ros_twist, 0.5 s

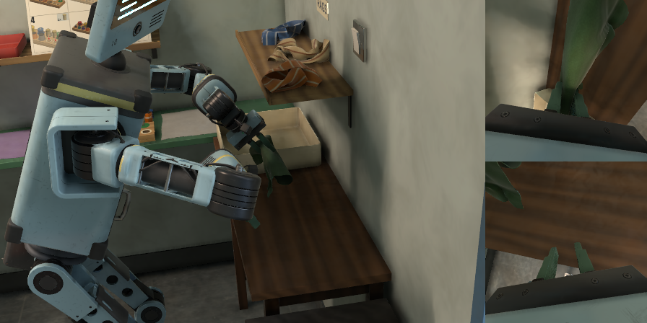R 400 -96 66, 44 19 -88, 39 -92 0, 33. L 491 138 149, 63 1 -78, -78 0 -63, 16. Base. Camera 252 -1578 994, 8 89 -45, 99 -13 -8

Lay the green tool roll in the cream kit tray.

right_twist: {linear: {x: 0.000, y: 0.000, z: 0.000}, angular: {x: 0.00, y: 0.00, z: 0.00}}
right_gripper: {position: 0.033}
left_twist: {linear: {x: -0.002, y: 0.145, z: 0.007}, angular: {x: 0.00, y: -0.04, z: 0.00}}
left_gripper: {position: 0.011}
cmd_vel: {linear: {x: 0.000, y: 0.000}, angular: {z: 0.000}}
